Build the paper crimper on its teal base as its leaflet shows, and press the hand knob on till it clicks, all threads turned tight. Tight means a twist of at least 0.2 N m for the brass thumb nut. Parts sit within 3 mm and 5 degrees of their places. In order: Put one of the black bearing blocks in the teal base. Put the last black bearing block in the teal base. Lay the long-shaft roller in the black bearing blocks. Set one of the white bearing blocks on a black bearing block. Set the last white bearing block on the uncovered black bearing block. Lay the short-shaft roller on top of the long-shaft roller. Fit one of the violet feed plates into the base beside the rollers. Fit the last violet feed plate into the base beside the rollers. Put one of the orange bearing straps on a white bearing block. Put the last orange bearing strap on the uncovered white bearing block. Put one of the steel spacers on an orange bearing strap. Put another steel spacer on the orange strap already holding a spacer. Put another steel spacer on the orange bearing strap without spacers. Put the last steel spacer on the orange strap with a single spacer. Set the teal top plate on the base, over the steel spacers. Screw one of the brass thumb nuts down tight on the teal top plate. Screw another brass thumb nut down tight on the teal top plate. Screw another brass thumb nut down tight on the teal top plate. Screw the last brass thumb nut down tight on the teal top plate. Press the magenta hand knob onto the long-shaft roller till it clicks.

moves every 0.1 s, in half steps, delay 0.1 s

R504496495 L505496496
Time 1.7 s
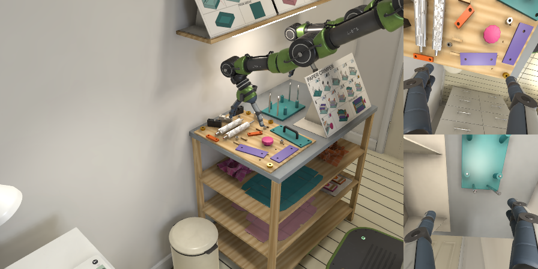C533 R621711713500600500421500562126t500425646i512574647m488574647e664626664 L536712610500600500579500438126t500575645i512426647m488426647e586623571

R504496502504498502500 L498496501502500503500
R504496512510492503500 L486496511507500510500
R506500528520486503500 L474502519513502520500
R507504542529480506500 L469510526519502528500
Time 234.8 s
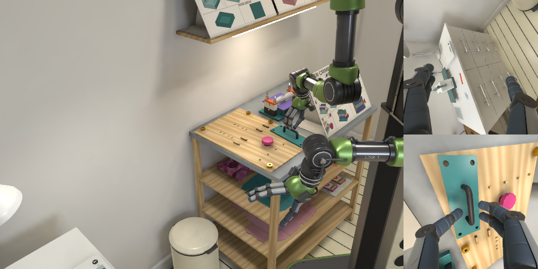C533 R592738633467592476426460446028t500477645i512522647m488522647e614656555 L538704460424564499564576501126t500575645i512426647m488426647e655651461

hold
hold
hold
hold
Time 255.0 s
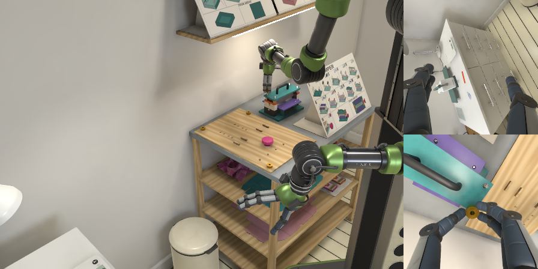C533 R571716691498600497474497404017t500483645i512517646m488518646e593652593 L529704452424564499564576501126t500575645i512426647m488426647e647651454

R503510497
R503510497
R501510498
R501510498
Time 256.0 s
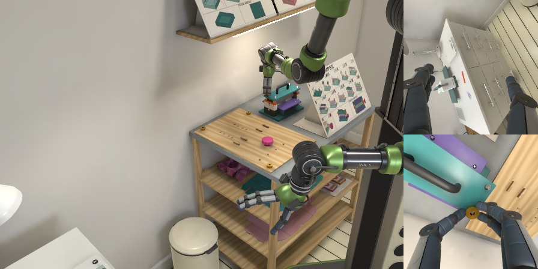C533 R571719691498600497474497403017t500483645i512517646m488518646e593652594 L529704452424564499564576501126t500575645i512426647m488426647e647651454

R501500496500504500500t500508497i500493498m500492497
R501500496498516499500t500513495i500490497m500488496
R500500497498534499500i500490496
R500500497497568500500t500514495i500490497m500488496
R501500496497600500500t500514494
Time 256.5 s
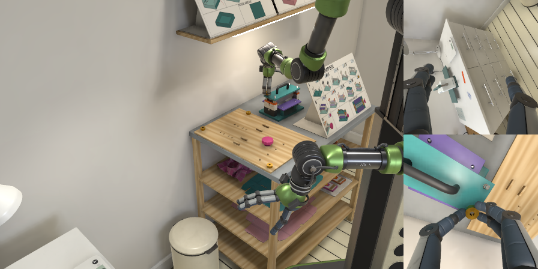C533 R571719691498600497469497405016t500484645i512516646m488518646e593651595 L529704452424564499564576501126t500575645i512426647m488426647e647651454

R501500496498624499500i500491497m500488496
R501500496500634497500
R501498496501636498500
R500498497501636498500
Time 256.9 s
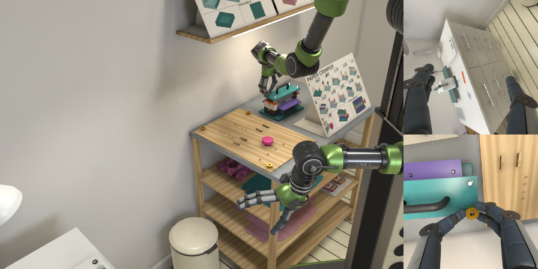C533 R572719691496600497417495444015t500484644i512515646m488517646e588648602 L529704452424564499564576501126t500575645i512426647m488426647e647651454

R500498497500636500500
R500498497498636499500
R500498497498634499500
R501498498497630500500
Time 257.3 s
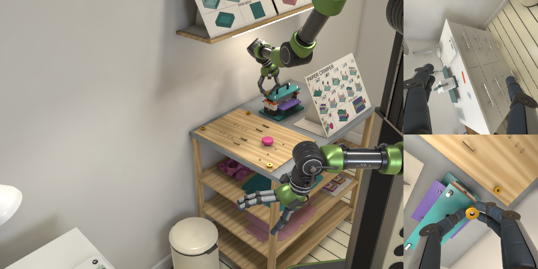C533 R571719690495600502402495518015t500484644i512515646m488517646e585640614 L529704452424564499564576501126t500575645i512426647m488426647e647651454

R501498498497622500500
R501498498497614500500
R501498498499606502500
R501498498499602502500
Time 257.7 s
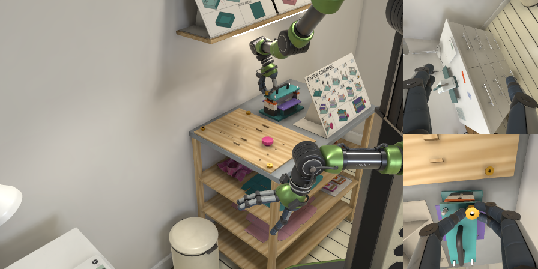C533 R571719690497600504438495578015t500484644i512515646m488518646e585633624 L529704452424564499564576501126t500575645i512426647m488426647e647651454

R501498498499600502500
R501498498499602502500
R501498498499606502500
R503498500500612500500
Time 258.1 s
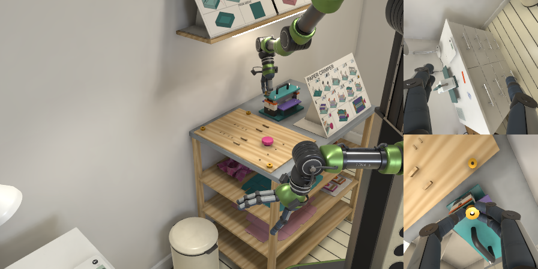C533 R571719690500600505491495599015t500484644i512515646m488518646e588631627 L529704452424565499565576501126t500575645i512426647m488426647e647651454

R503498500502620501500
R503498500500628503500
R503500500500632503500
R503500500500636503500
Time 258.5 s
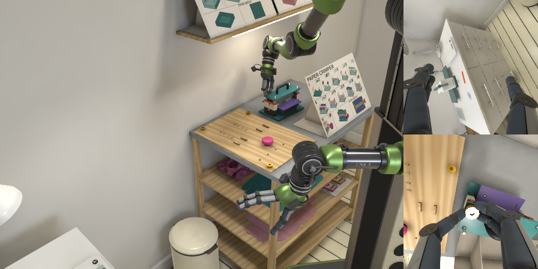C533 R570719690503600504554495584015t500484644i512515646m488517646e592636621 L529704452424565499565576501126t500575645i512426647m488426647e647651454

R503500500500636503500
R504500498500638503500
R504500498500638503500
R504500498502638501500
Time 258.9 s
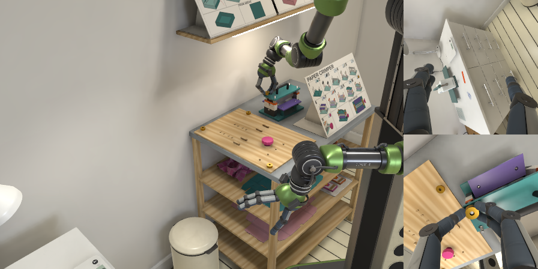C533 R570719691505600501597495522015t500484644i512515646m488517646e596644610 L529704452424565499565576501126t500575645i512426647m488426647e647651454

R504500498502638501500
R504500498503636503500
R505500497503634503500
R503500497504628501500
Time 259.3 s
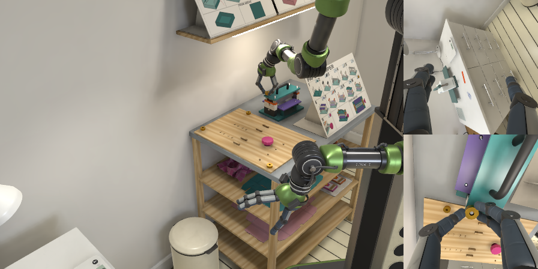C533 R571720691504600497584494446015t500483644i512515646m488517646e597650599 L529704452424565499565576501126t500575645i512426647m488426647e647651454

R503498497504594501500
hold
hold
hold
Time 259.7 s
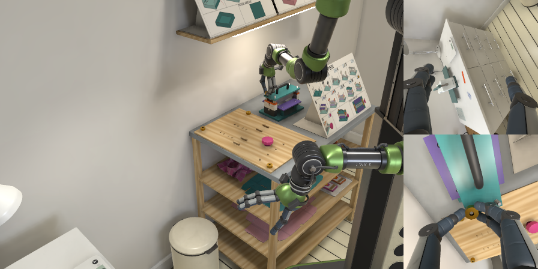C533 R571720691501600496541496409015t500483644i512514646m488517646e596652593 L529704452424564499564576501126t500575645i512426647m488426647e647651454

hold
hold
R500498497500486500500t500508498i500496499m500493498
R500498497500466500500t500501500i500499500m500499500
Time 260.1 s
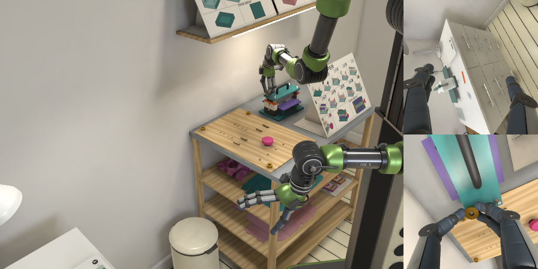C533 R571720691501600497538496408015t500483644i512514646m488517646e596652593 L529704452424564499564576501126t500575645i512426647m488426647e647651454

R500498497500430500500t500499500i500501500m500501500
R498498496500396500500t500498500i500502500m500503500
R498498496500374500500i500502500
R498498496502364501500t500500499
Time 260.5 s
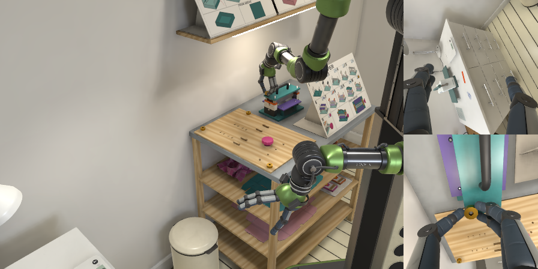C533 R571719691503600497566495425020t500480645i512516646m488518646e597651595 L529704452424564499564576501126t500575645i512426647m488426647e647651454

R498496499500362503500
R498496499500362503500
R501496498499362502500
R501494498499362502500
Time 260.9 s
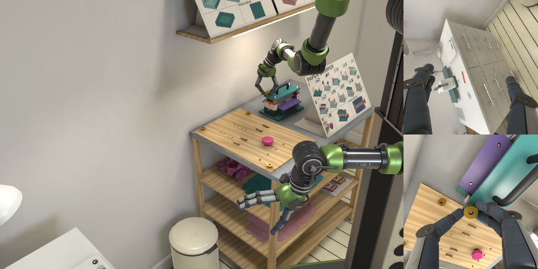C533 R571720690505600500600495494022t500479644i512517646m488520646e597647605 L529704452424564499564576501126t500575645i512426647m488426647e647651454

R500494497499362502500
R501496496499362502500
R501496496497364500500
R503496497497366500500
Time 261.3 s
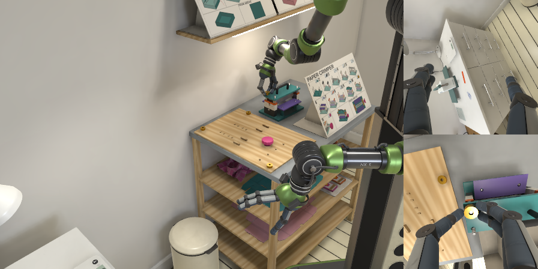C533 R571720690503600504574495567022t500479644i512518646m488520646e594640618 L529704452424564499564576501126t500575645i512426647m488426647e647651454

R503494497497370500500
R503496497498374499500i500502499
R503496497498378499500
R503496497498380499500i500502500
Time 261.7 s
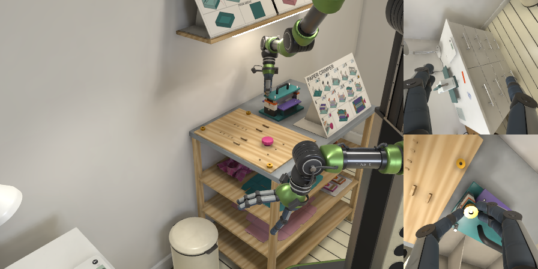C533 R571720690500600505507495600022t500479644i512518646m488520646e589632626 L529704452424564499564576501126t500575645i512426647m488426647e647651454

R503496497498380499500
R503496497501378498500t500499500m500501500
R501498498501374498500t500499501i500501500
R503498497501370498500t500499501
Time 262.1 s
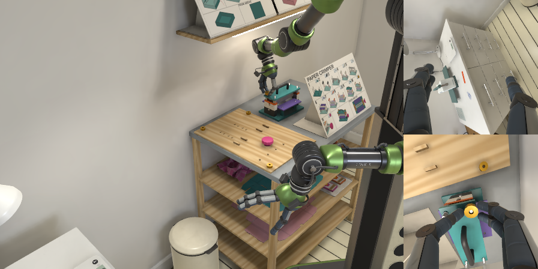C533 R571719691497600504441495581023t500479644i512520646m488520646e585632625 L529704452424565499564576501126t500575645i512426647m488426647e647651454

R501498498500366497500t500499501i500501500
R504498498500364497500m500501500
R503498500500362497500
R503498500501362498500
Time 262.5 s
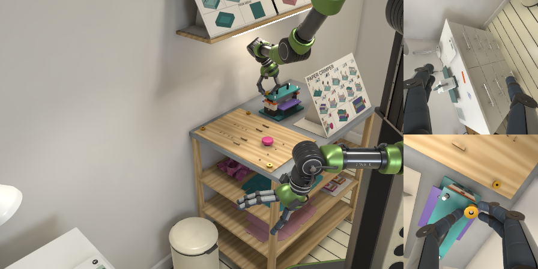C533 R571719691495600501402495517026t500478645i512521646m488521646e584640615 L529704452424565499565576501126t500575645i512426647m488426647e647651454

R501498498501362498500
R501498498503362500500
R501498498503362500500
R501498498503362500500
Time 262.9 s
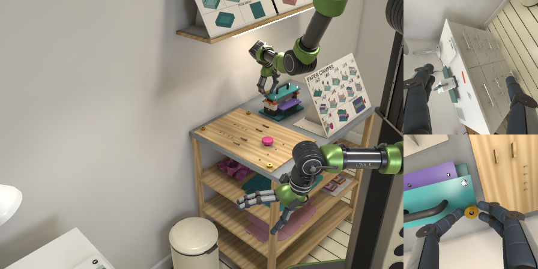C533 R571719691496600497419495441026t500478645i512521646m488521646e588648602 L529704452424565499565576501126t500575645i512426647m488426647e647651454

R500498500503364500500
R500498500502372501500
R500498503503408503500
R500496503503448503500
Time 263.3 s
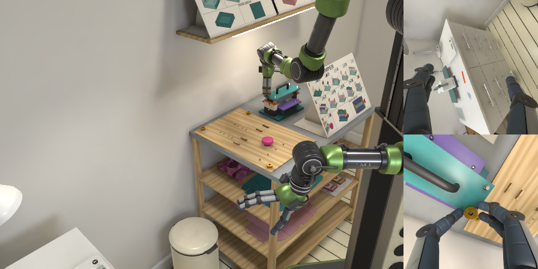C533 R571720691500600495485495401026t500478645i512521646m488521646e593652594 L529704452424565499564576501126t500575645i512426647m488426647e647651453

hold
R501498498502494501500
hold
hold
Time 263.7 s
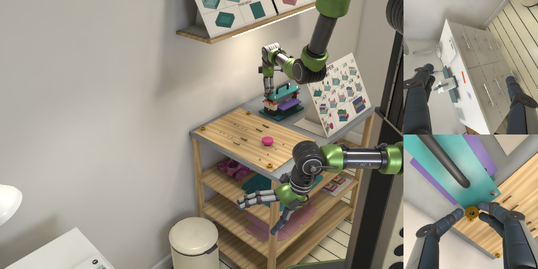C533 R571719691501600496507496400026t500478645i512521646m488521646e594652593 L529704452424564499564576501126t500575645i512426647m488426647e647651454

R503496497500516500500t500505500i500496500m500496500
R503496497500536500500
R503498497500570500500t500505500
R503498497500602500500t500501499i500501500m500501500
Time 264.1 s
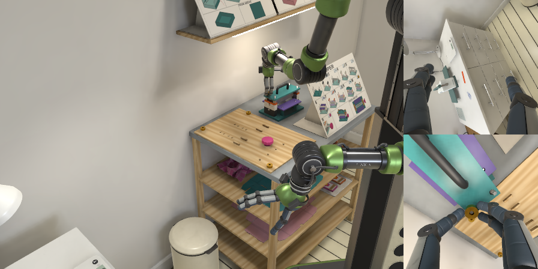C533 R571719691500600496500496400021t500481646i512518646m488519646e594652593 L529704452424564499564576501126t500575645i512426647m488426647e647651454

R503498497500624500500t500506497i500497499m500497499
R503498497501636498500t500512495i500493497m500492497
R503498497501642498500t500516493i500489496m500489496
R504496495501644498500t500514494i500492497m500491497
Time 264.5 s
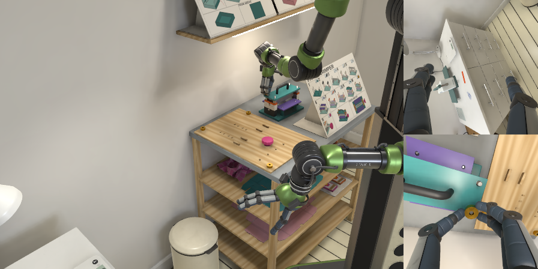C533 R571720691497600496440495420017t500483644i512516645m488517645e590650598 L529704452424564499564576501126t500575645i512426647m488426647e647651454

R504496495501644498500t500514495i500492498
R501496496498642499500
R501496496498642499500
R501494496498642499500i500491497m500491497
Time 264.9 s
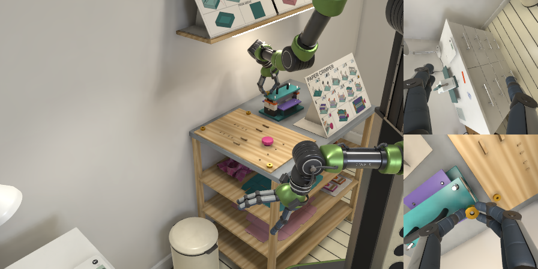C533 R571720691495600500401495490014t500484644i512516645m488516645e586643609 L529704452424564499564576501126t500575645i512426647m488426647e647651454

R500494497498636499500
R500494497497630500500
R500494497499622502500
R500494497499616502500
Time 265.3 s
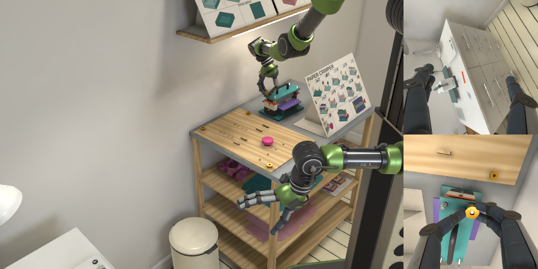C533 R571720690497600504423495564014t500484644i512516645m488516645e584635621 L529704452424564499564576501126t500575645i512426647m488426647e647651454

R500494497499610502500
R500494497500608503500
R498496499500608503500
R500496500500612503500
